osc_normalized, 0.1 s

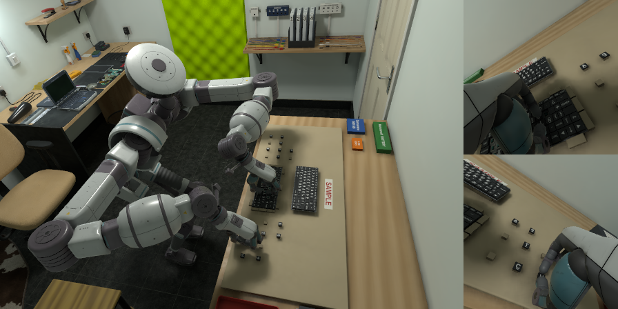R 593 -470 21, 0 0 -100, 99 -13 0, 0, tips 24 43 133, 27 72 136, 9 54 89. L 626 -228 28, -2 -1 -100, -100 -6 2, 6, tips 24 -40 133, 26 -77 136, 9 -55 86. Camera 779 -1048 964, -24 72 -65, 97 21 -11

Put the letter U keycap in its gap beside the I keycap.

[0.000, 0.000, 0.000, 0.000, 0.000, 0.000, 1.00, 0.000, 0.000, 0.000, 0.000, 0.000, 0.000, 0.000, 0.000, 0.000, -0.026, 0.006, 0.000, -0.002, 0.018, 0.000, 0.91, 0.000, 0.000, 0.000, 0.002, 0.002, -0.006, 0.000, -0.002, 0.009]
